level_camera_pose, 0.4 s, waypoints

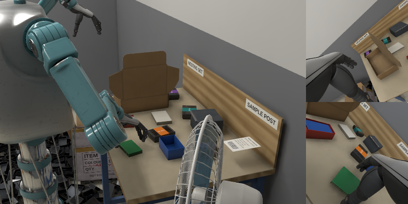R -91 674 1157, 0 100 0, 86 0 51, 94, tips 15 -8 124, 21 101 126, 4 101 125. L -305 340 1569, 0 100 0, -89 0 -45, 96, tips 15 12 123, 21 -106 124, 4 -106 125. Base. Camera 713, 0 40 92, 100 0 0
R477669539500600500586500551094t500500500i500500500m500500500 L424585642500600500411500455096t500500500i500500500m500500500 B500500500

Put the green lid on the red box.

R477672539500600500586500552080t500510501i500492500m500492500
